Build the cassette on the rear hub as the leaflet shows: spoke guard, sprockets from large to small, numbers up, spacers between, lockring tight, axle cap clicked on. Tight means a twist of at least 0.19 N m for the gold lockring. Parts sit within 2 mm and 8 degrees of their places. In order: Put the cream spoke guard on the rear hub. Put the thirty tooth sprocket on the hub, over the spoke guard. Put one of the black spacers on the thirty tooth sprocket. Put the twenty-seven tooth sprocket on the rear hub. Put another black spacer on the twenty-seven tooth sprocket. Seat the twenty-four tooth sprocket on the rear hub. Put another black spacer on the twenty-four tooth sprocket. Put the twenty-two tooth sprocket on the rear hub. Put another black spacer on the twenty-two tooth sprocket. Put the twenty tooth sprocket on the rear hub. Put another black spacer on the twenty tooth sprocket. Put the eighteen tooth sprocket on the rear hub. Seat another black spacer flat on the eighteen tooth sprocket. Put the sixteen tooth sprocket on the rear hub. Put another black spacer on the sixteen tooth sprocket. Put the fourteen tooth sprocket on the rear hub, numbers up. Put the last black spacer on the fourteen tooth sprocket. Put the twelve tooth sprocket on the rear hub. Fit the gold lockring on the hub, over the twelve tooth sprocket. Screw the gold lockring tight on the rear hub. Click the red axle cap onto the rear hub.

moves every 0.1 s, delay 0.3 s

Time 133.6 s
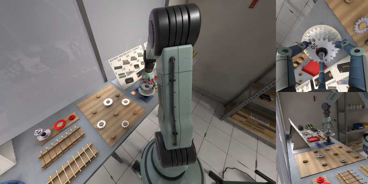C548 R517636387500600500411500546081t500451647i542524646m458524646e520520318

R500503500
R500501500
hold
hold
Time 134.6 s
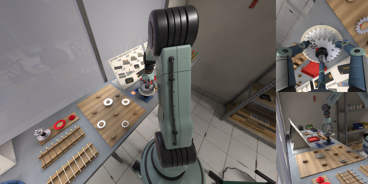C548 R517638387500600500411500546083t500451647i543525647m457524647e520521319

hold
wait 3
R500498500
R500493500
R500484500
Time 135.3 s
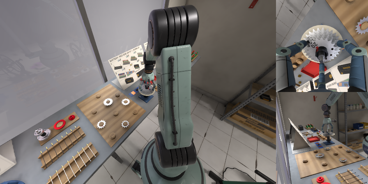C548 R517637387500600500411500546092t500446647i546527647m453527647e520521319

R500473500
R500470500
R500475500
R500484500
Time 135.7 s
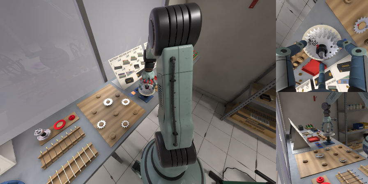C548 R517633387500600500411500546092t500446647i546527647m453527647e520519317

R500493500
hold
hold
R507501507500499500500t500506500i495497500m505498500
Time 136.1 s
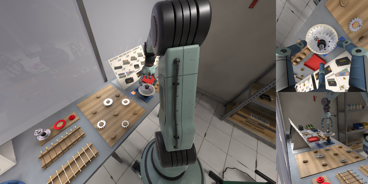C548 R517623387500600500411500546092t500446647i546527647m453527647e521517311

R514500516500497500500t500512498i490494497m510494498
R523500526500493500500t500512497m510494497
R529500533500489500500t500511493i490494492m510494493
R533501536500486500500t500511490i489494488m512494487
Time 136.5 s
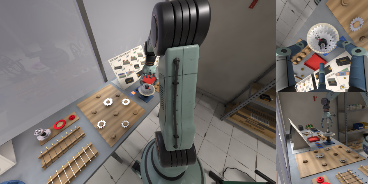C548 R520623389500600500411500545087t500449647i544526647m455526647e521517313

R534501537501485500500t500510491i495497495m506497495
R534502537501484500500t500505499i498499500m503499500
R533504536501483499500t500497502i498499497m502499497
R533508537501483499500t500498499
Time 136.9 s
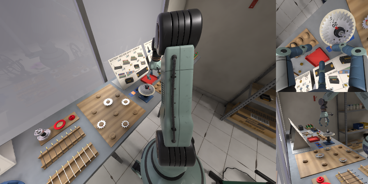C548 R534623405499600500403499526052t500466637i529517636m471517636e527525326

R531513535500483500500t500500496m502499495
R530520533500483500500t500503496i501500500m499500500
R527527530501484500500t500502499i498499499m501499499
R521535525501485500500t500502498i501500500m499500500
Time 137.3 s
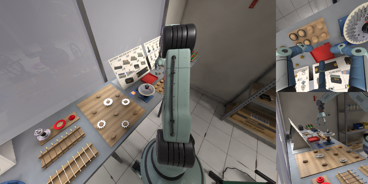C548 R547626419500600499400500503049t500465637i527516634m473516634e533533336

R517542519501486500500t500500501i497499498m502499498
R513545515501490499500t500500499i500500499m500500499
R510543513501494499500
R506535508501497500500t500501499
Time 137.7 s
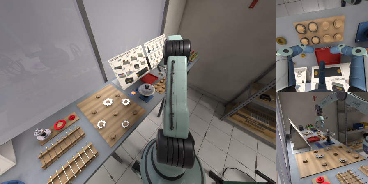C548 R557639431499600499402499479047t500468634i527516633m473516633e540549349

R503525503t500501499
R501512501
hold
hold
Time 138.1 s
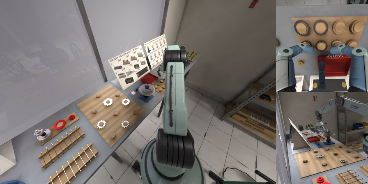C548 R561655435499600499404499471046t500468633i527515632m473515632e544562356

hold
R499505500
R499510500
R499514500
R500515500
